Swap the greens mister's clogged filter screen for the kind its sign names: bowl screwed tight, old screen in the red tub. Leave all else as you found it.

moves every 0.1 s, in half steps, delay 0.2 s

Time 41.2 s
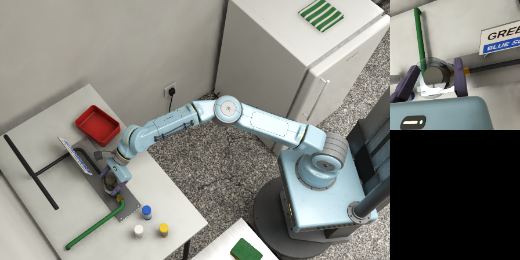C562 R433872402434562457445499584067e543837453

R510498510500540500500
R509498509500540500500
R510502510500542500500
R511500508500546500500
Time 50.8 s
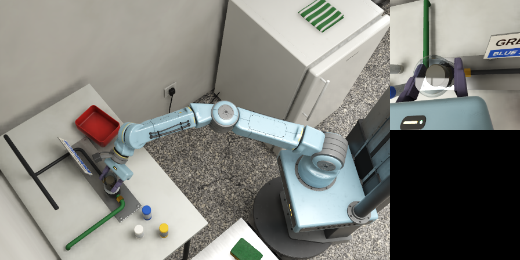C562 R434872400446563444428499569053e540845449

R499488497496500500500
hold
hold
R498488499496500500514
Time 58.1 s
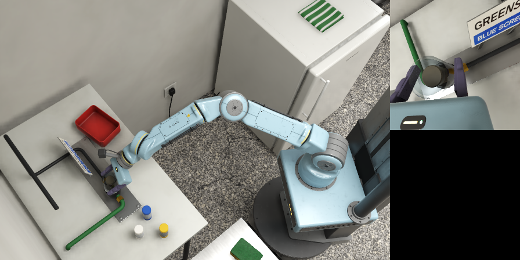C562 R435872405425561474467500594067e545825450

R510500510501542498500
R511500508500544500500
R514500508500550500500
R517498507502554501500
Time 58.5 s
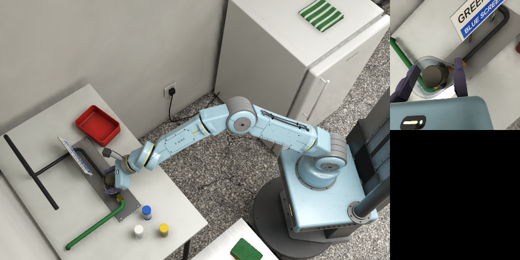C562 R437872407421562497496500600067e549811432

R518500505502556501500
R517500502500558500500
R519504499501558498500
R520506497501556498500
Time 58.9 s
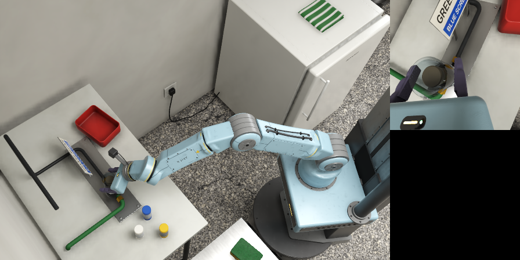C562 R440871408426561527535501594067e551808415

R517504493501554498500
R515504492501554498500
R512506491501548498500
R507504490501536498460
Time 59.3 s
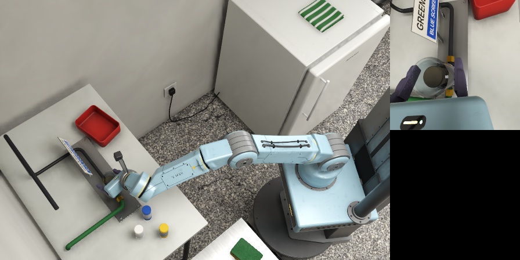C562 R444871408443561555570501572067e548816403

R504502493501522498460
R502502496501508498460
R498502499500494500460
R493500501500480500490
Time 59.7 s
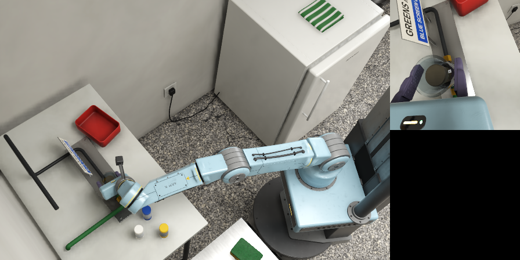C562 R445872406458561567584500554055e544832397

R489500503500464500490
R485500503500452500490e522422544
R483498502498448499500
R484498500498444499500
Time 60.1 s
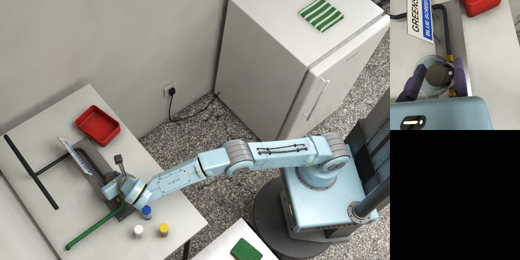C562 R443872407446561558573500568054e546824399

R483498498498444499500
R483496498499444497500
R484496496499444497500
R485496494499446497500
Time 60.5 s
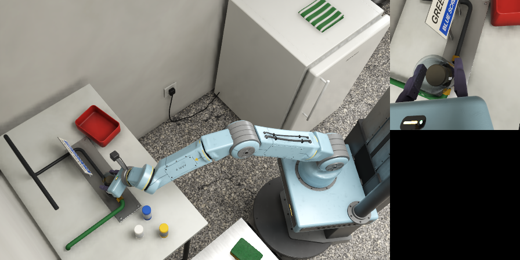C562 R440872407427561532540500592054e550811410

R486496492499448497500
R487496491499450497500
R488496489498452499500
R490494490498456499500
